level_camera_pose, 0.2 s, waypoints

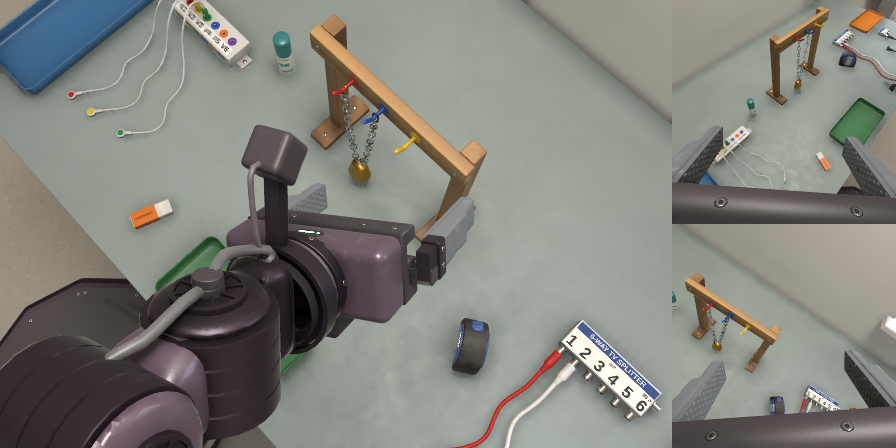R 19 502 158, 45 68 58, 89 -39 -23, 109. L -416 562 454, 77 63 -6, -12 5 -99, 110. Camera 1005, -3 96 28, 100 3 0
R505625290545568558589461477109 L396640364577563494488505401110

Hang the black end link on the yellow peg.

R503633296546569556589467468070 L396641363577563494488505401110
